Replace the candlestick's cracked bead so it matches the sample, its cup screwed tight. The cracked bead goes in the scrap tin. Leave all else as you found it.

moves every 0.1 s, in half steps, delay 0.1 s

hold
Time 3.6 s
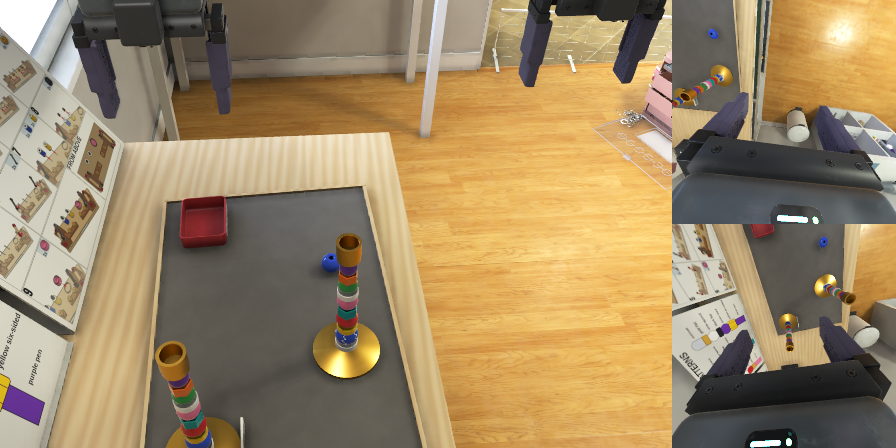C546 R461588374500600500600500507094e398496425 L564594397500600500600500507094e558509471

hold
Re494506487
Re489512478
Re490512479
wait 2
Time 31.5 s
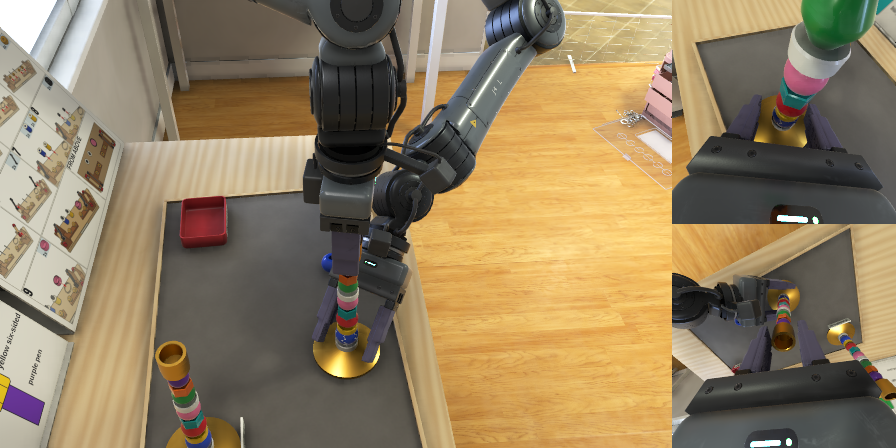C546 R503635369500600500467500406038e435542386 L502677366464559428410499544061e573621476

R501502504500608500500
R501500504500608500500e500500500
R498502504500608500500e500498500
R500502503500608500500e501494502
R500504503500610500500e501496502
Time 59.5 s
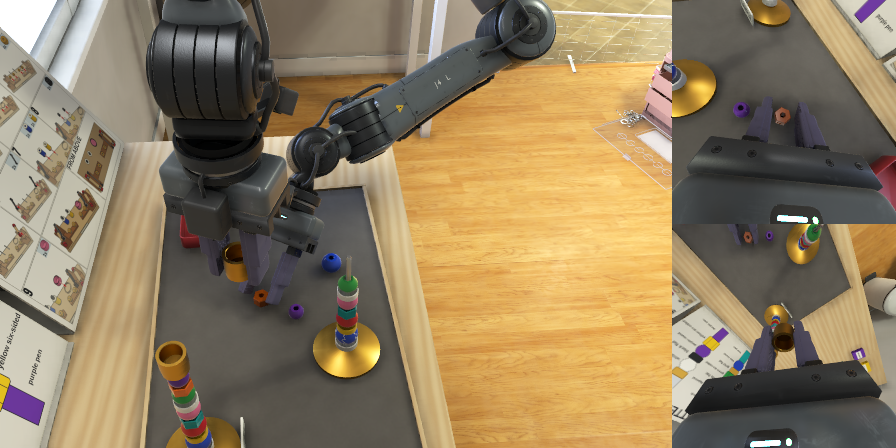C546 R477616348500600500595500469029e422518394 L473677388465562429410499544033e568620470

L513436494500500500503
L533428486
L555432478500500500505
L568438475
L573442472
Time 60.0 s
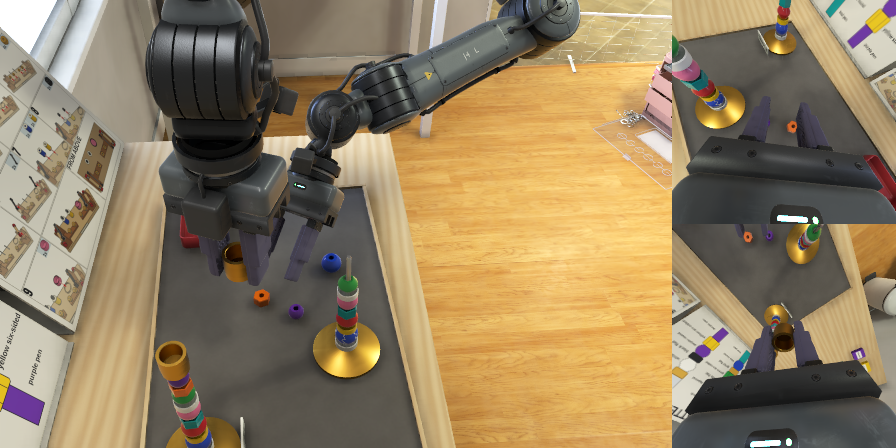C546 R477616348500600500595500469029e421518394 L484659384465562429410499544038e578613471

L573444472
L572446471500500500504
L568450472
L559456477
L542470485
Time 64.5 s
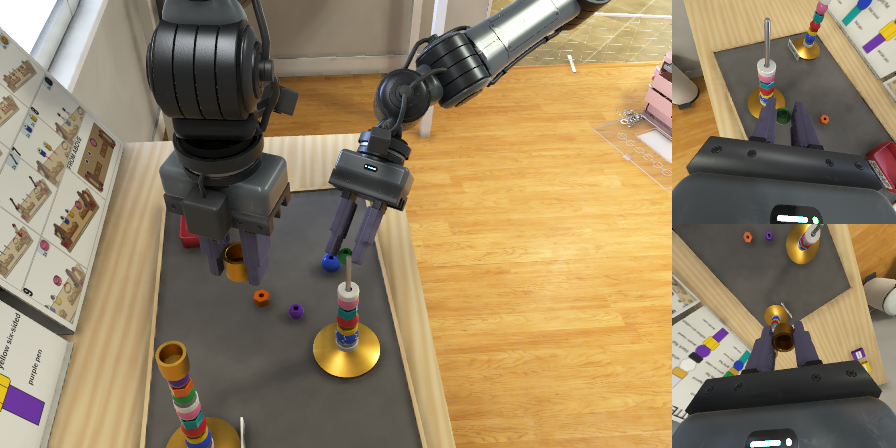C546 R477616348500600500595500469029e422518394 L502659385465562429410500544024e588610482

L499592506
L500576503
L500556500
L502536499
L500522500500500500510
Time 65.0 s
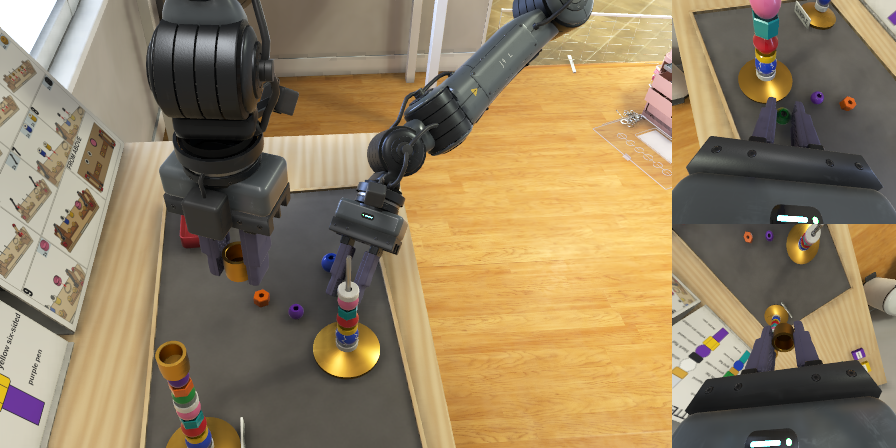C546 R477616348500600500595500469029e422518394 L502678386465561429410500544024e584617484

hold
L500502500
hold
hold
hold
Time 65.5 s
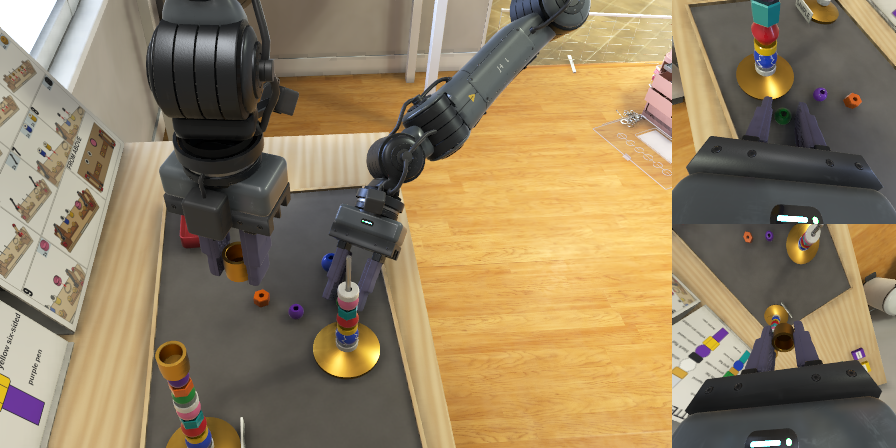C546 R477616348500600500595500469029e422518394 L502679386465561429410500544034e583617484

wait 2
L500488500
L500470500
L502446496
L502424490500500500504
L508410478
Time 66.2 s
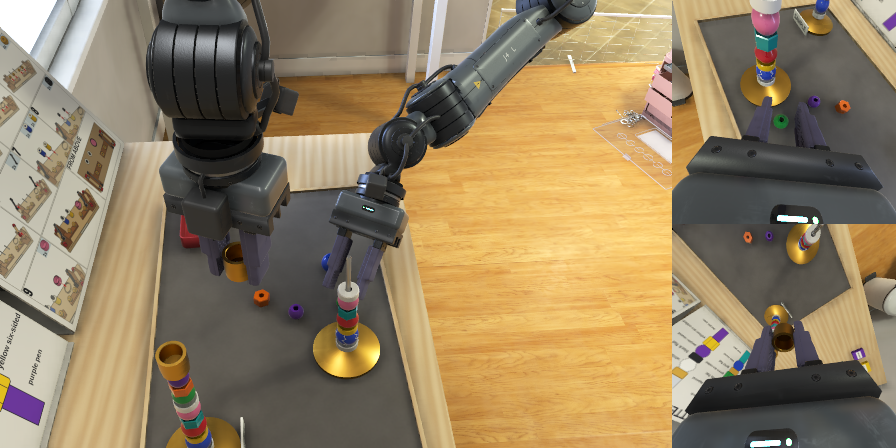C546 R477616348500600500595500469029e422518394 L502668385466561429410500544034e586614483

L511408467502500499508
L513414463
L512424464500500500509
L509446474
L506466485
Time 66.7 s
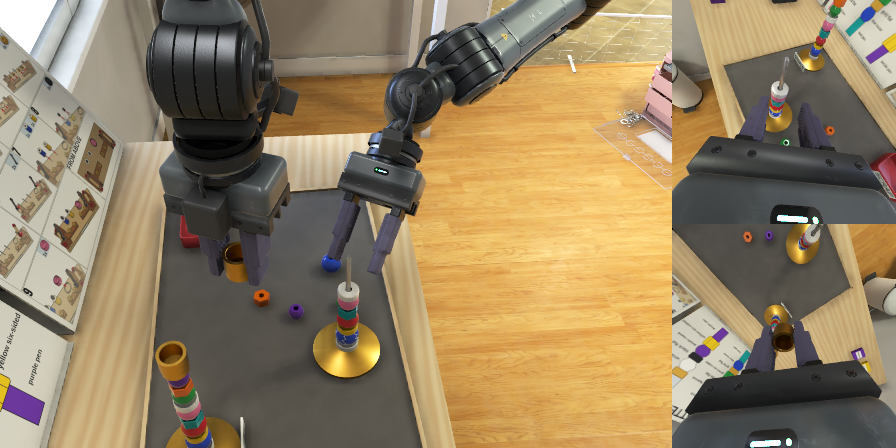C546 R477616348500600500595500469029e422518394 L506646376466562429410501543043e589605476

L502484493
hold
hold
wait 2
L496504493
L492510484500500500494
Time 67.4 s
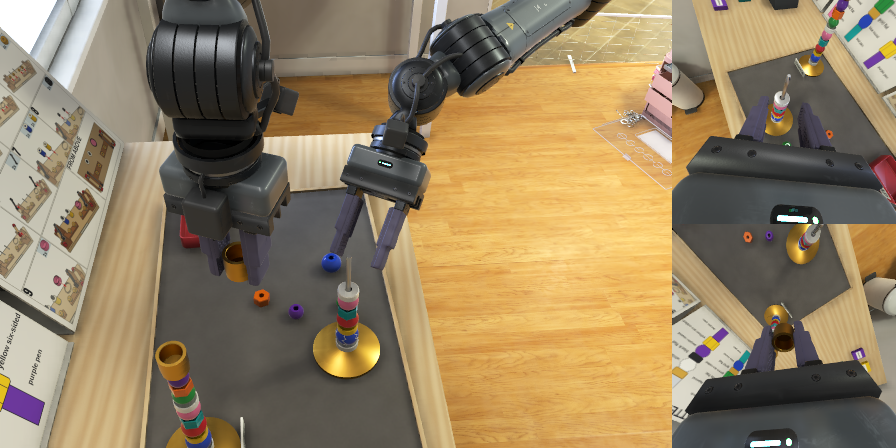C546 R477616348500600500595500469029e422518394 L506644375466562429410500543043e588604474

L487514472
L486518467500500500492
L487516472
L492512481
L495506491
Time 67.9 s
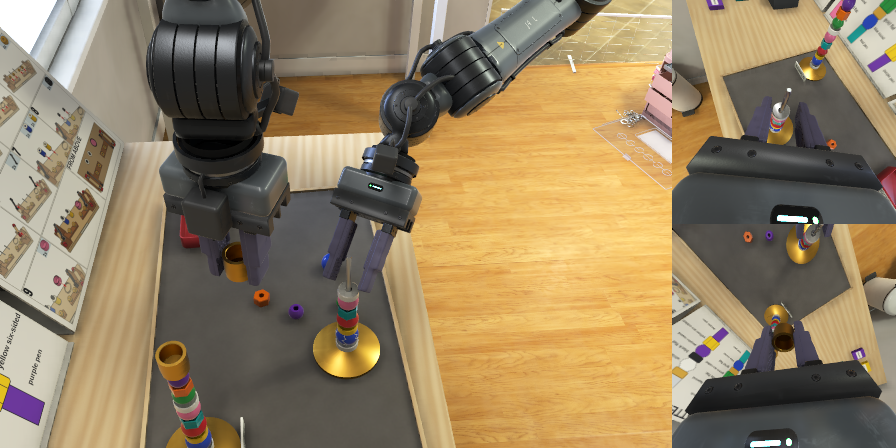C546 R477616348500600500595500469029e422518394 L502649368466562429410500544035e583606469

hold
L500500500
L500500500500500500482
hold
hold
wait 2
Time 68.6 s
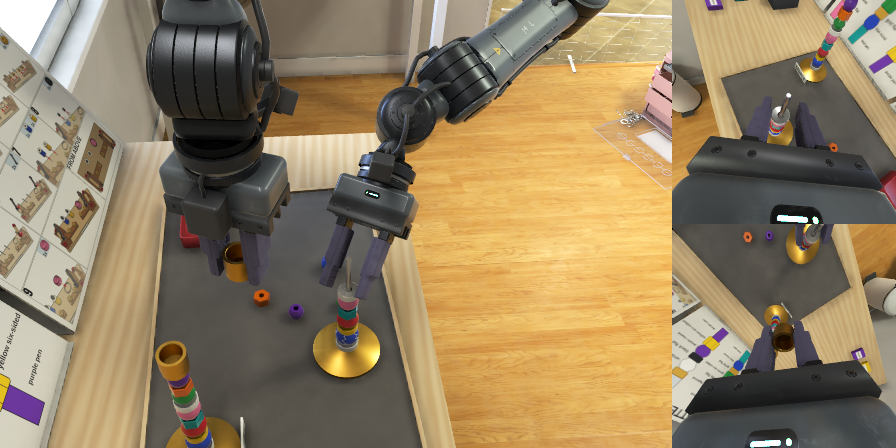C546 R477616348500600500595500469029e422518394 L502649367466562429410500543026e583606469

L498500501
hold
hold
L498488501
L498470501
L500444500
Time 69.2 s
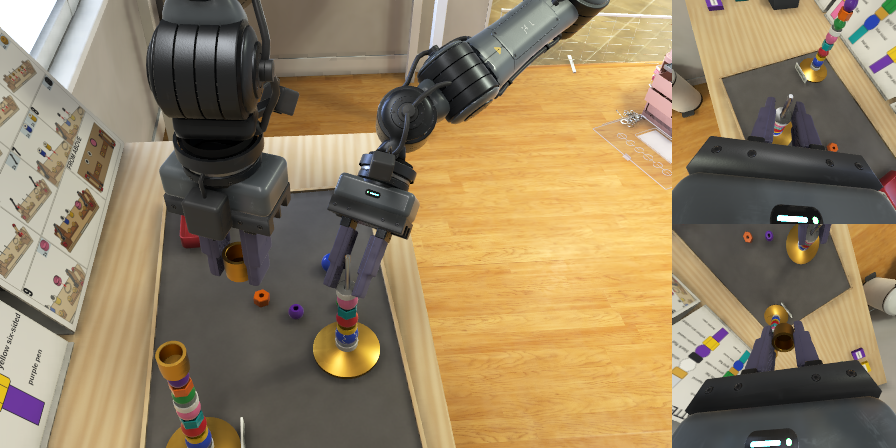C546 R477616348500600500595500469029e422518394 L502647368466562429410500544026e583605469

L500424500
L500416500
L498420501
L492442515
L486470530
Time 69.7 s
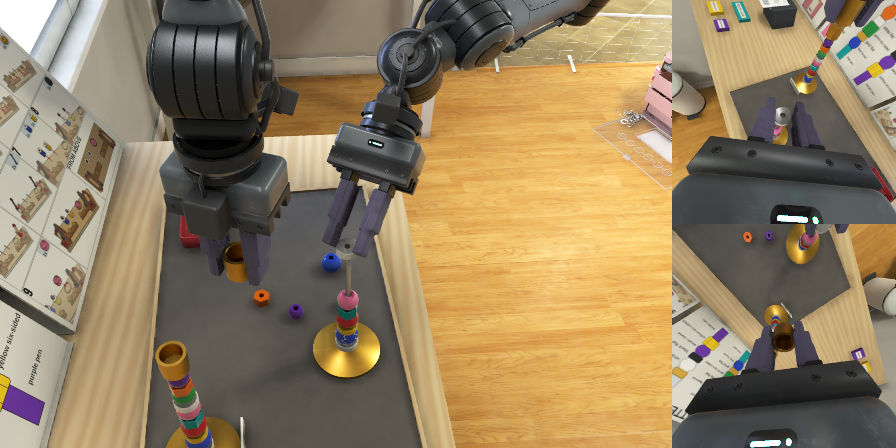C546 R477616348500600500595500469029e422518394 L502627368466561429410500544026e585596464

L476502549
L468530561501500502500
L468562558
L474582547
L481592539
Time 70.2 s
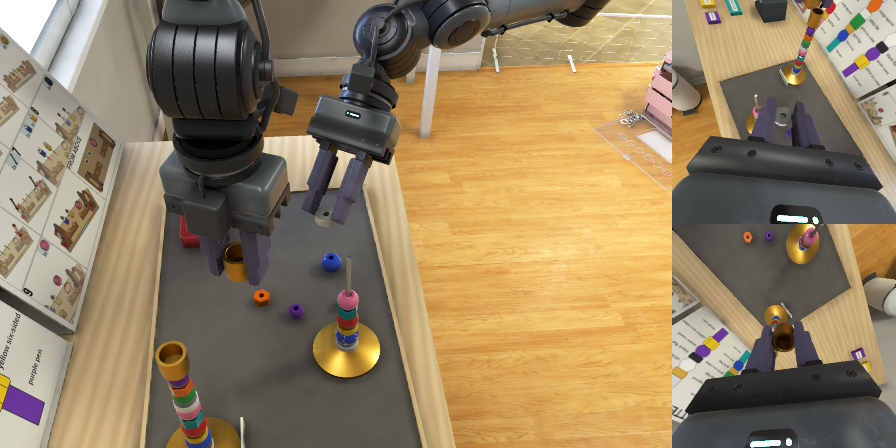C546 R477616348500600500595500469029e422518394 L495634382465562430410500544026e585604470

L484596534
L484598531
L486598527
L491600520
L493596514
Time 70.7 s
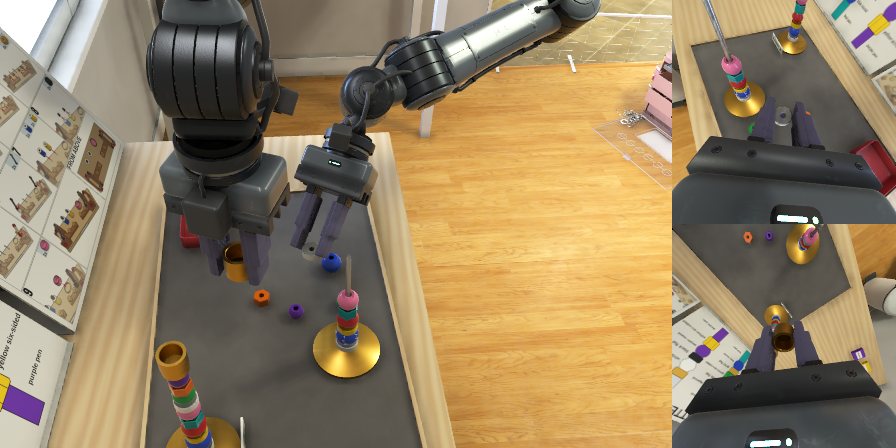C546 R477616348500600500595500469029e422518394 L490661391465562430410499544026e583615480

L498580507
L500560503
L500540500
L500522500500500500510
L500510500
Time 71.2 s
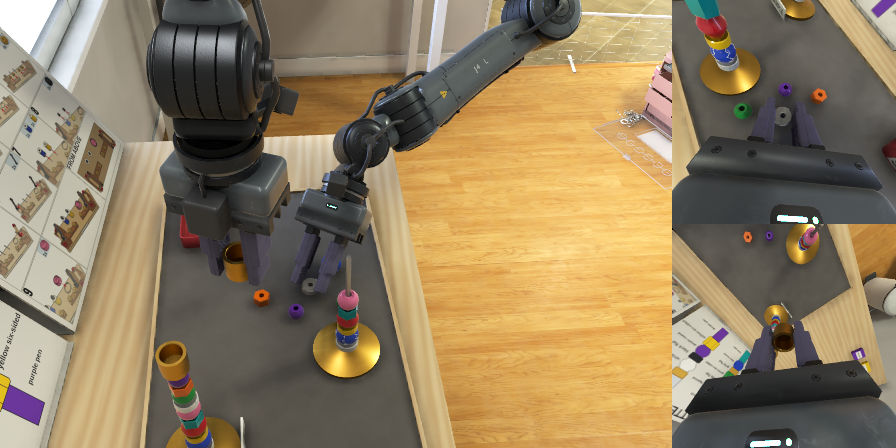C546 R477616348500600500595500469029e422518394 L490679392465562429410500544026e579620482

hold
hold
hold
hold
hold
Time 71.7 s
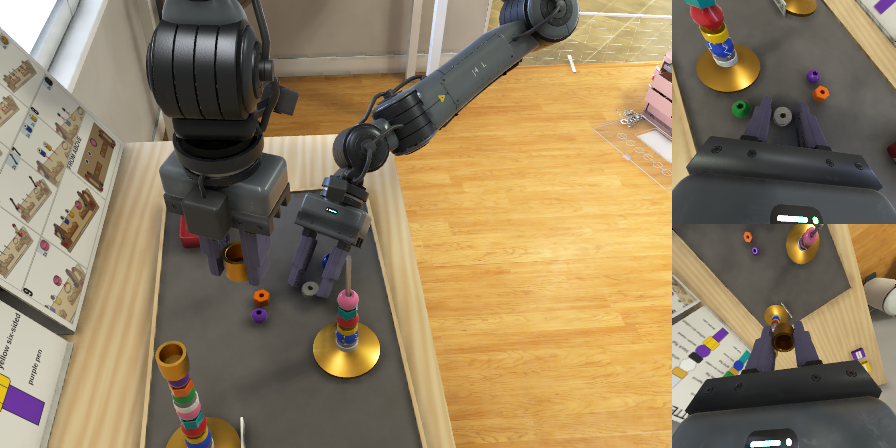C546 R477616348500600500595500469029e422518394 L490680392465562429410499544036e579620482

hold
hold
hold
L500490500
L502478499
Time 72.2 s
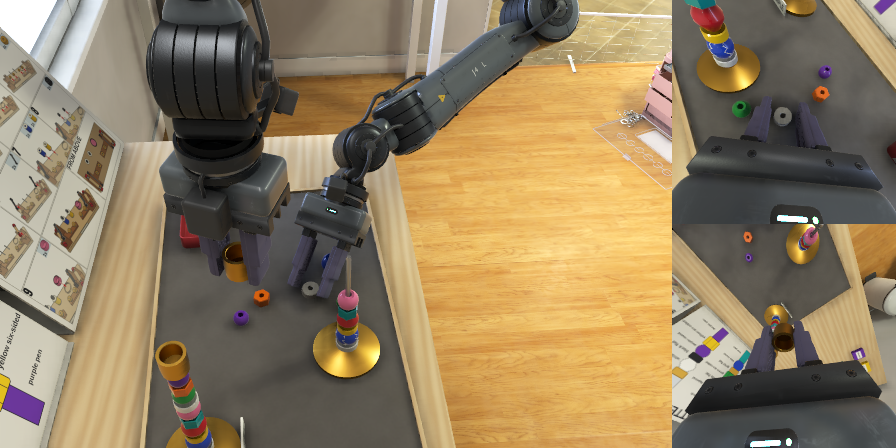C546 R477616348500600500595500469029e422518394 L490679392465562429410499544036e580620482

L503458497
L505440493500500500503
L519432479
L535434463500500500505
L545438454
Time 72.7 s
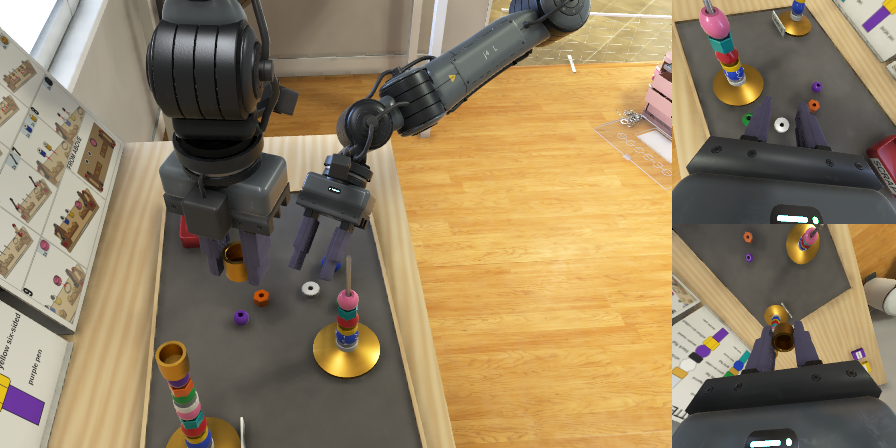C546 R477616348500600500595500469029e421518394 L493665389465562429410500544036e584614480

L548442452500500500506
L545450454
L539460459
L528472471
L516482482
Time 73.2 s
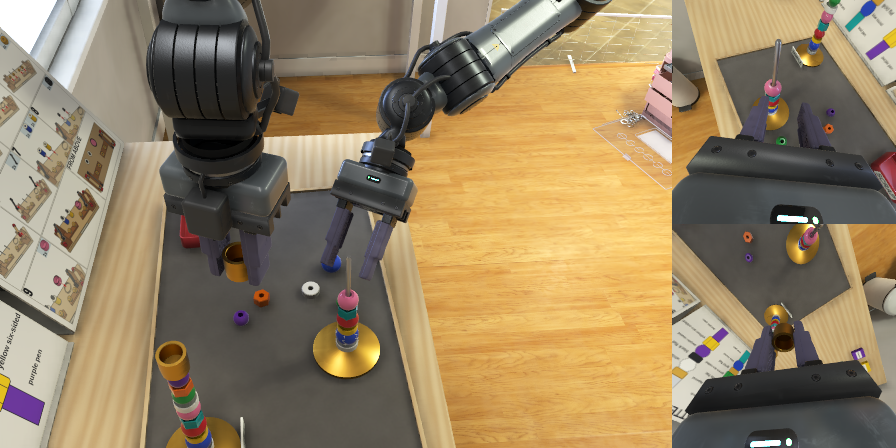C546 R477616348500600500595500469029e422518394 L505651377465561429410499543042e588605476

L506492492
hold
hold
hold
hold
L496504493
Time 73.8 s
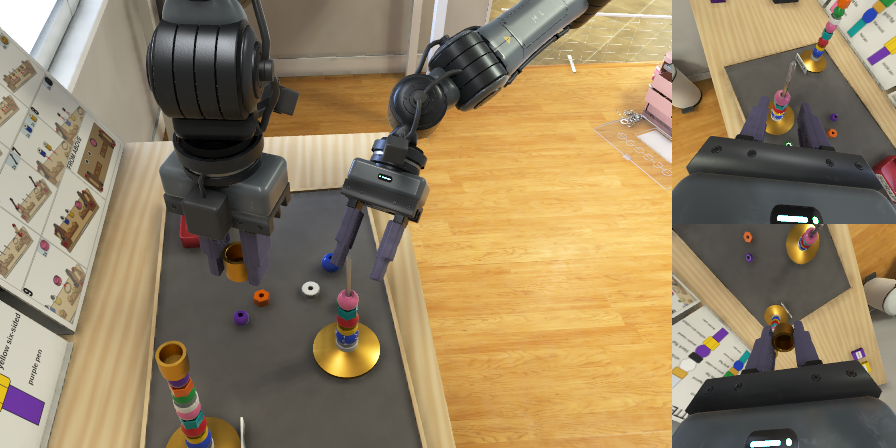C546 R477616348500600500595500469029e422518394 L506650375465562429410500544042e589605476

L493508485500500500495
L487514475
L485518466499500498493
L486514470
L492510481500500500500
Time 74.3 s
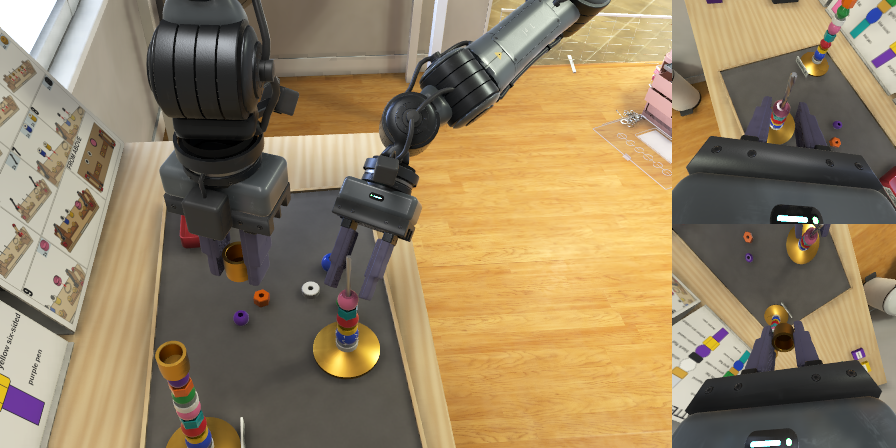C546 R477616348500600500595500469029e422518394 L503653369466561429410500544035e584606470

L496506493
hold
hold
L500500500500500500482
hold
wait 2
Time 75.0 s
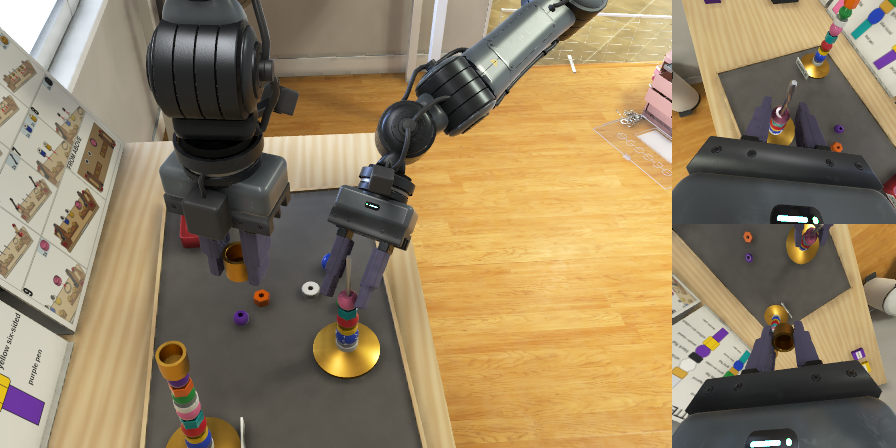C546 R477616348500600500595500469029e422518394 L502654368465561429410500544035e583607470

hold
hold
hold
hold
L498488501
L498472501
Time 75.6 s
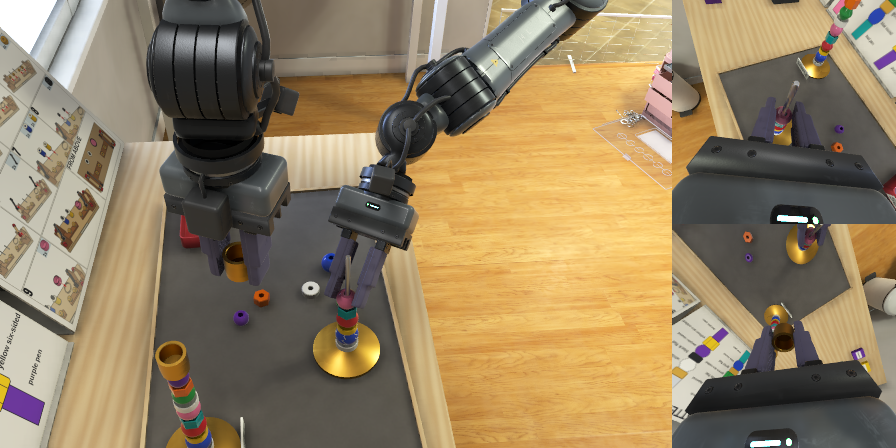C546 R477616348500600500595500469029e422518394 L502654368466562429410500544025e583606470

L500446500
L499424498
L499408498
L498404501
L497420505
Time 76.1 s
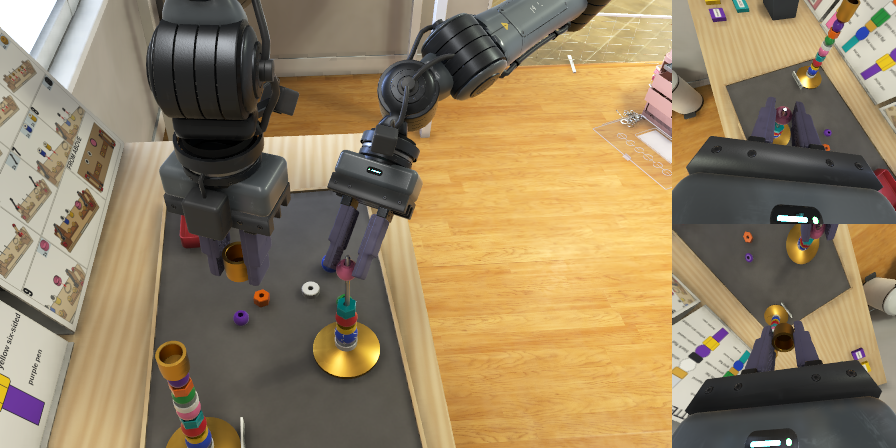C546 R477616348500600500595500469029e422518394 L502635367466561429410500544025e585598465

L491442511
L478472526
L465502542
L452534555
L451554559
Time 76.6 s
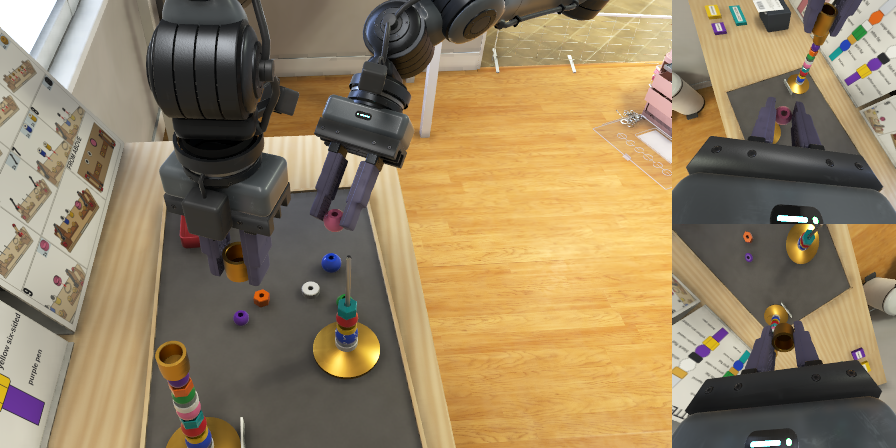C546 R477616348500600500595500469029e422518394 L496626375466561429410500544025e584598464

L455570556
L460580549e492540525
L462584548e492540528
L463582546
L465586545
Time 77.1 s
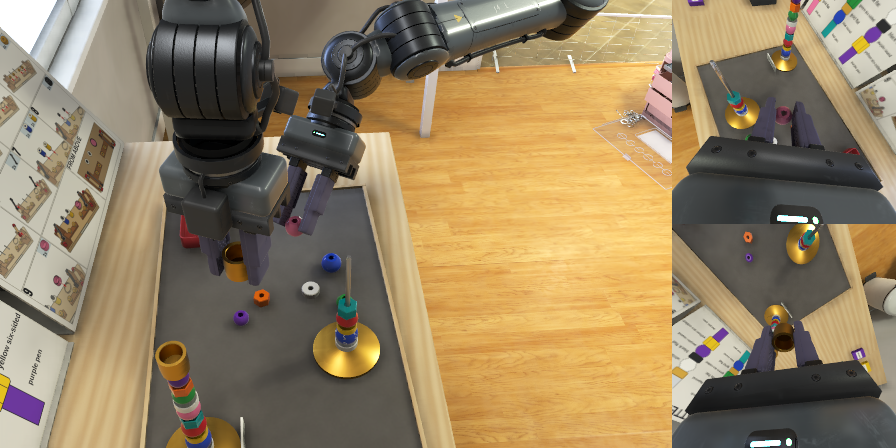C546 R477616348500600500595500469029e422518394 L484647390466562429410500544025e581609471

L468588540
L478590529
L486590517
L494576508
L498558504
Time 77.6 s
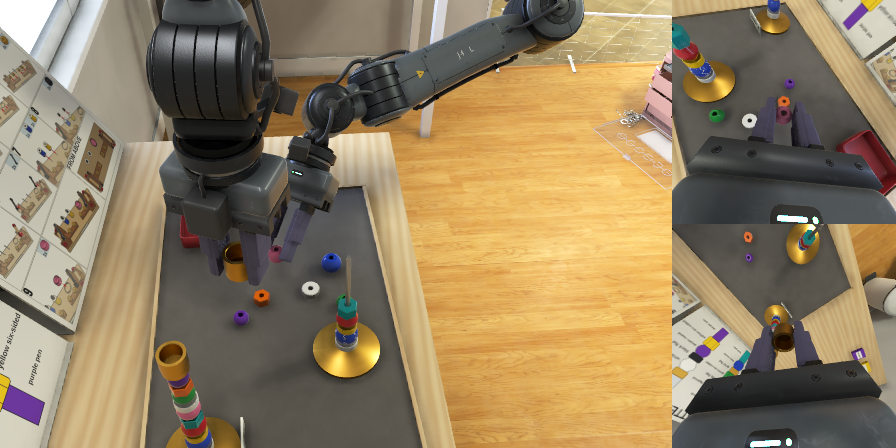C546 R477616348500600500595500469029e422518394 L478671398465562429410500544025e576617474

L500538500
L500524500500500500511
hold
L500502500
hold
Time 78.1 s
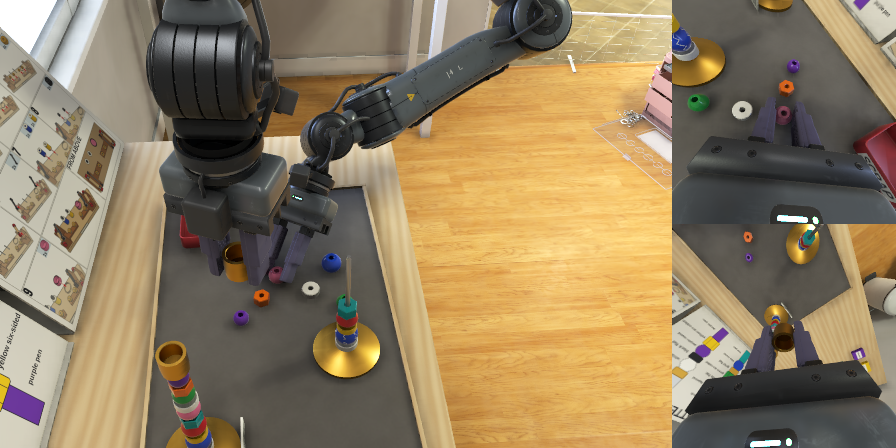C546 R477616348500600500595500469029e422518394 L478679398465561429410500544025e575619475

hold
hold
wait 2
L500486500
L502470499
L508448494
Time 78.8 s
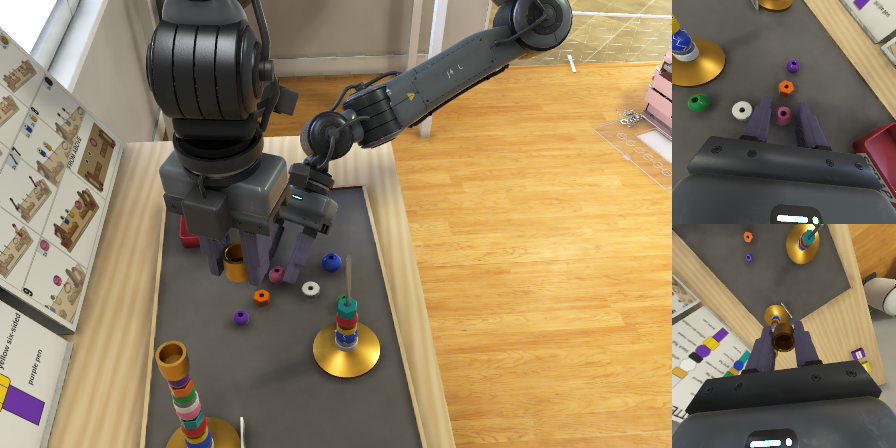C546 R477616348500600500595500469029e422518394 L477677398465561429410500544036e576618475

L517434486500500500503
L540440469
L561452452500500500504
L575460440
L578462437
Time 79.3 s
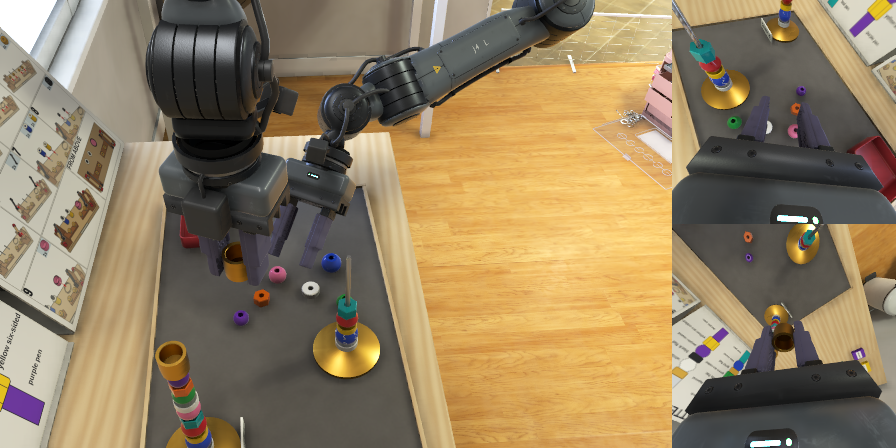C546 R477616348500600500595500469029e422518394 L488662390466561429410500544040e584610474

L575466440
L566470448502500499503
L549478462
L530486477
L512494490
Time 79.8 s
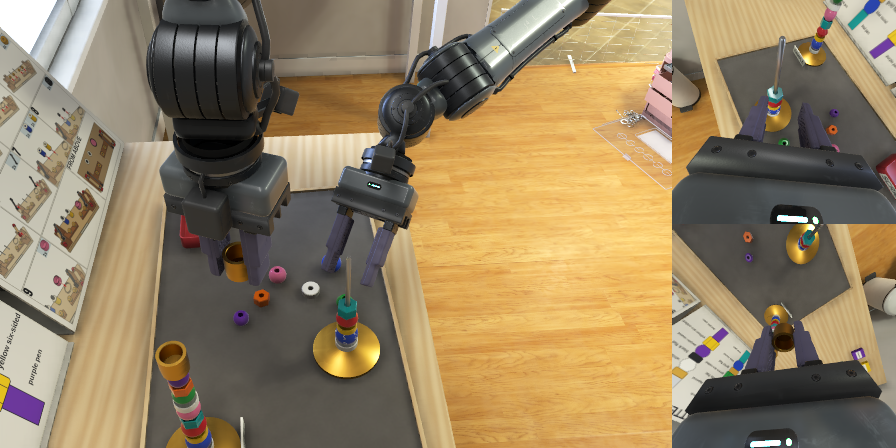C546 R477616348500600500595500469029e422518394 L505654376466562429410500544043e589602474

hold
hold
L500500500
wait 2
L496504493500500500497
L493508485
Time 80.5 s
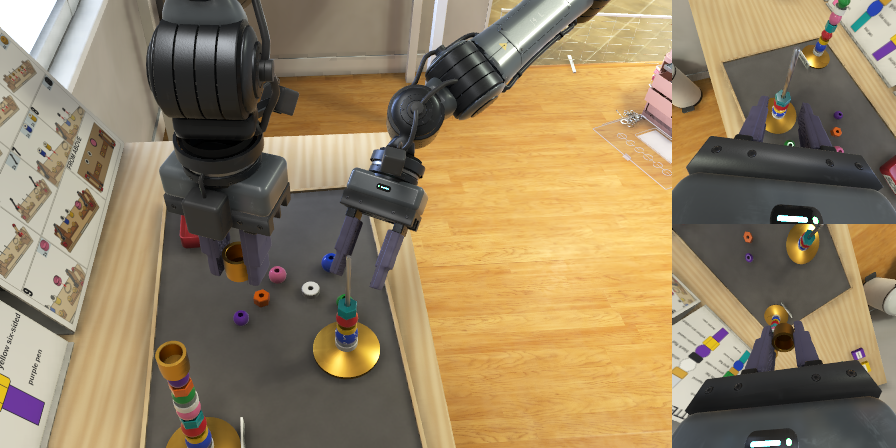C546 R477616348500600500595500469029e422518394 L506654375466562429410500544043e589602473

L487514475
L483518467
L484514472498500501494
L492510481
L498506491500500500500
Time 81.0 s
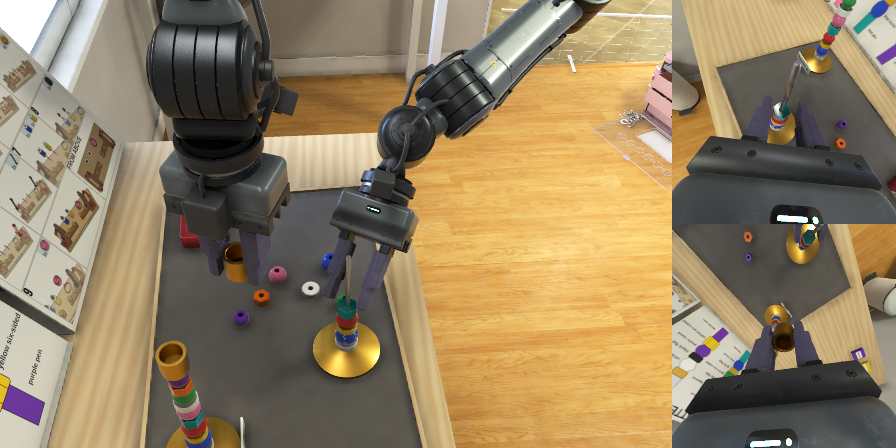C546 R477616348500600500595500469029e422518394 L502657368465561429410500544034e584604468

hold
hold
L500500500500500500479
hold
L498500501
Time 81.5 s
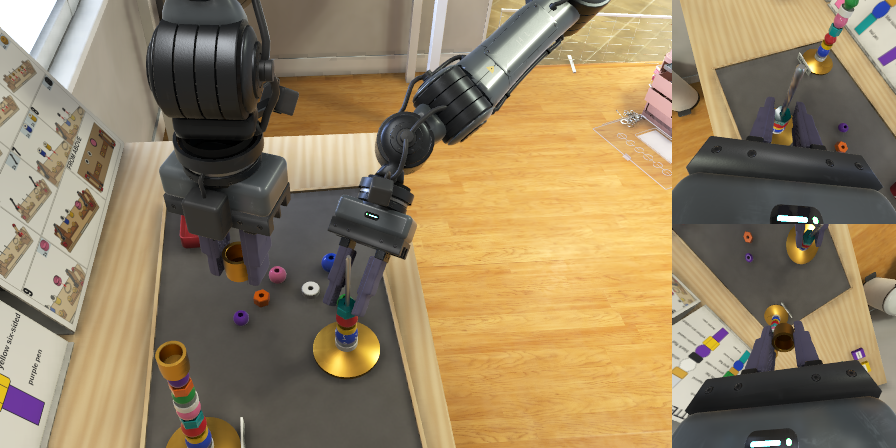C546 R477616348500600500595500469029e422518394 L502658367466562429410500544024e583604468

hold
hold
hold
L498488501
L498470501
L500446500
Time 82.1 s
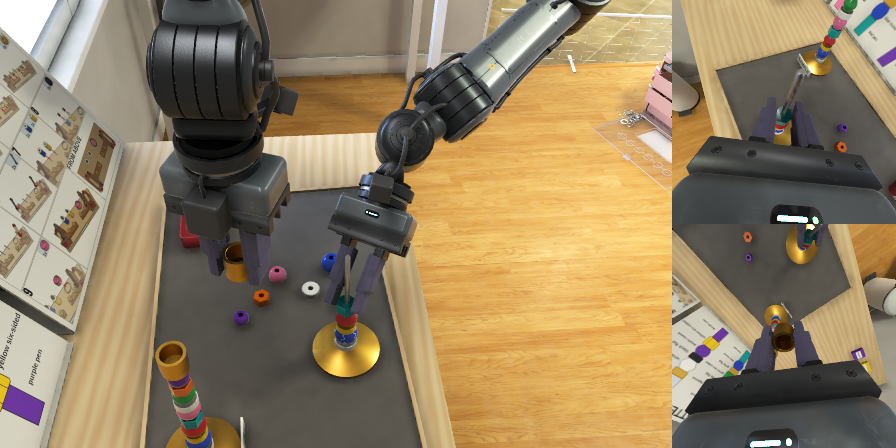C546 R477616348500600500595500469029e422518394 L502655368466561429410500544024e584603468

L500424500
L500406500
L498402501
L498410501
L495424504
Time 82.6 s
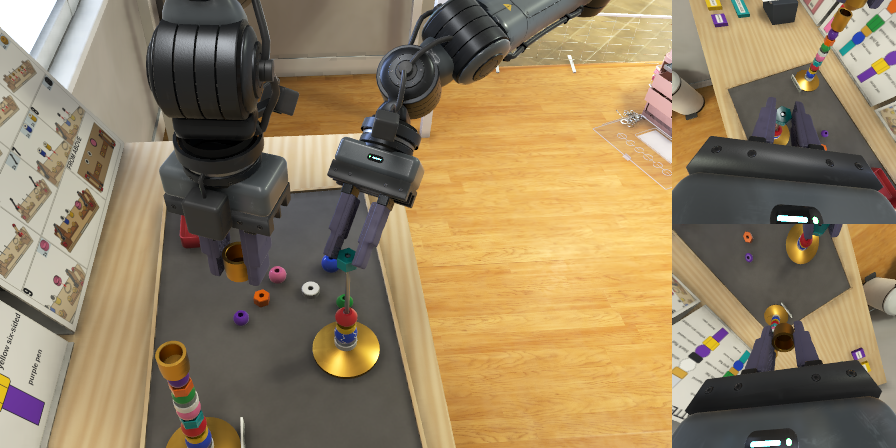C546 R477616348500600500595500469029e422518394 L502631368465561429410500544024e587592464

L484452516
L469482528
L452512545
L441534557
L439552558
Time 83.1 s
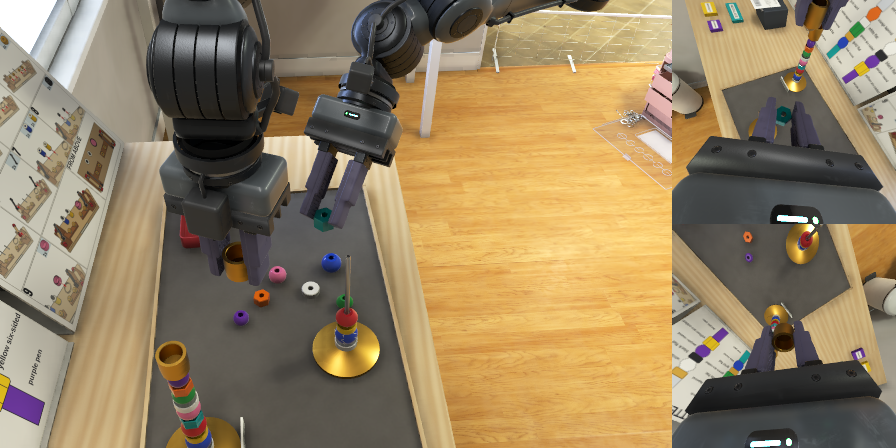C546 R477616348500600500595500469029e422518394 L492628377466562429410500544024e585593462

L441564557
L444568555
L446570553e481538508
L446570553
L446570553
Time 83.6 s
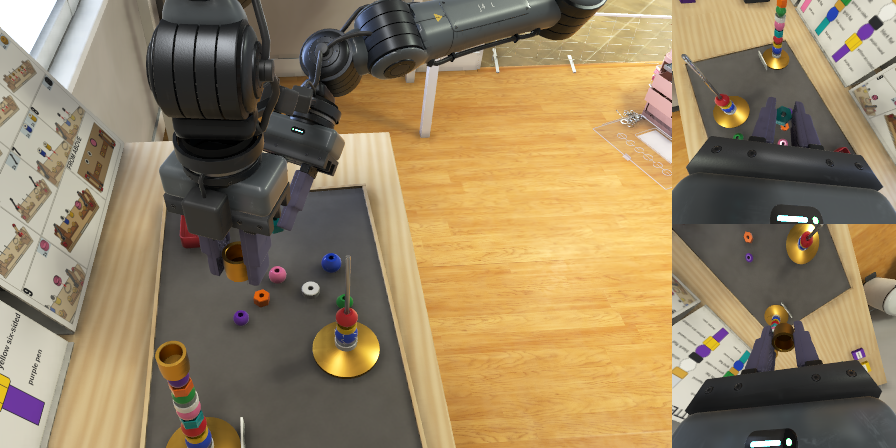C546 R477616348500600500595500469029e422518394 L477647393466562429410500544024e578605464

L449572551
L453576547
L466584534
L477588522
L491578511
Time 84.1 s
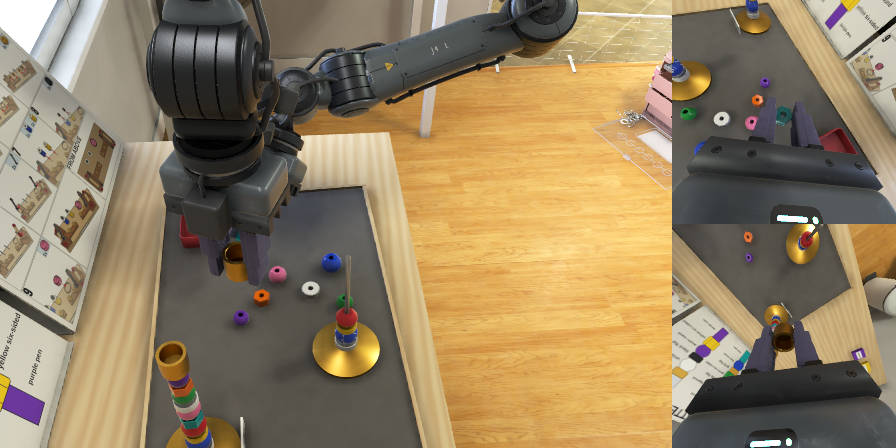C546 R477616348500600500595500469029e422518394 L466669404466562429410500544024e570611461

L498560504
L500538500
L500522500500500500511
L500510500
hold
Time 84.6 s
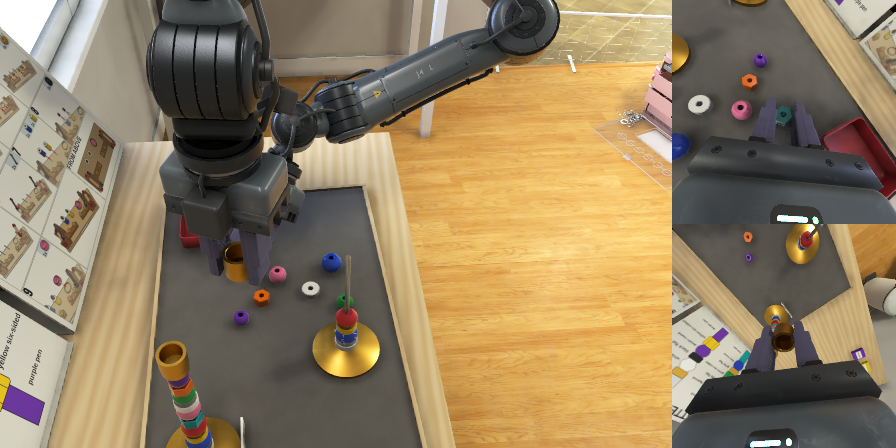C546 R477616348500600500595500469029e422518394 L465679404465561429410500544031e566613461

hold
hold
hold
L500490500
L502476499
L505458496
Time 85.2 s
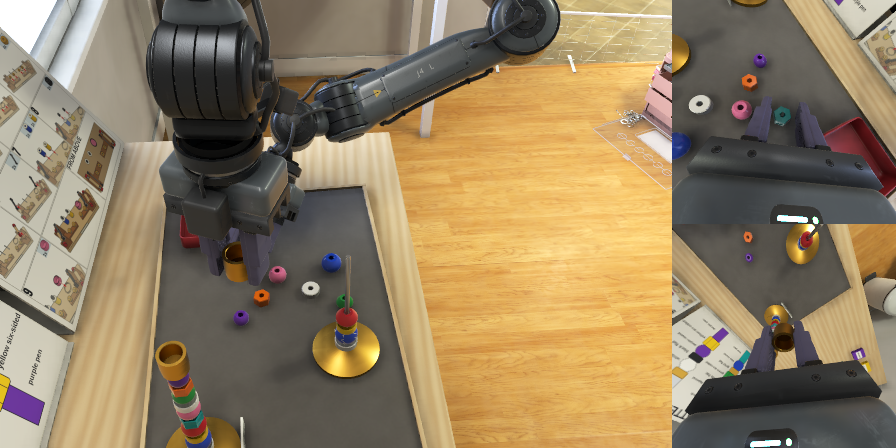C546 R477616348500600500595500469029e422518394 L465677404466562429410500544035e567613461

L509444492
L526448481
L546462467500500500503
L562474456
L571482448500500500505
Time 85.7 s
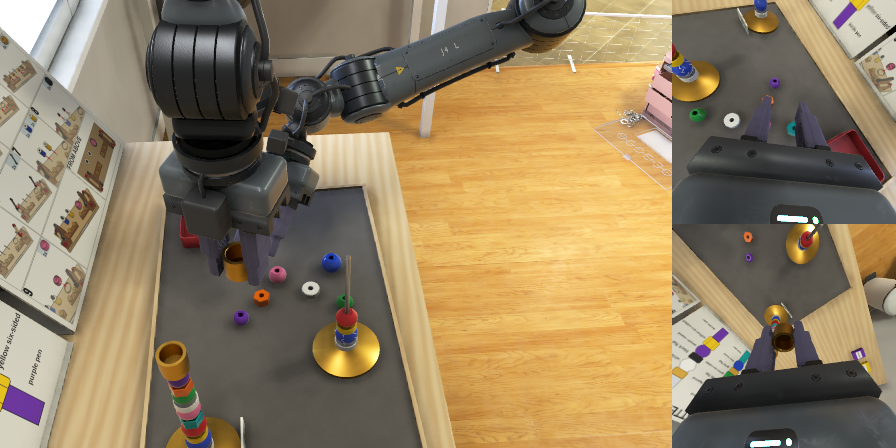C546 R477616348500600500595500469029e422518394 L475665397466561429410500544035e577607464

L576486447
L577486446
L577488446
L576486447
L570486452
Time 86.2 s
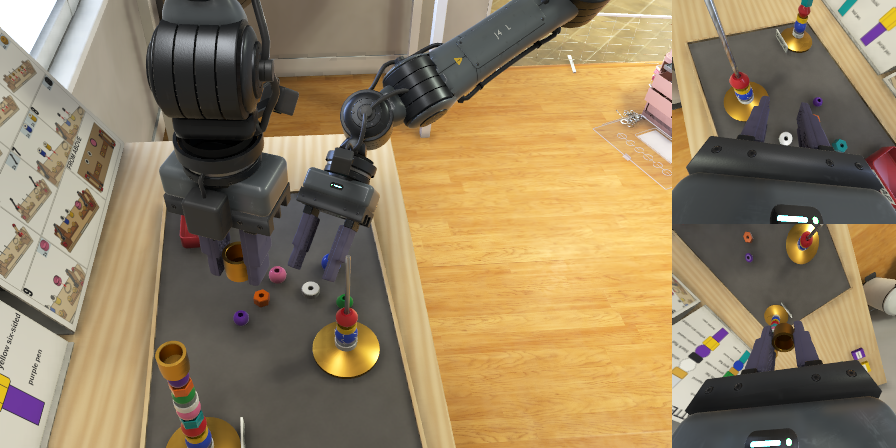C546 R477616348500600500595500469029e422518394 L496661382466561429410500544040e587599468

L559490458500500500503
L542494470
L526494481
L512498493
hold
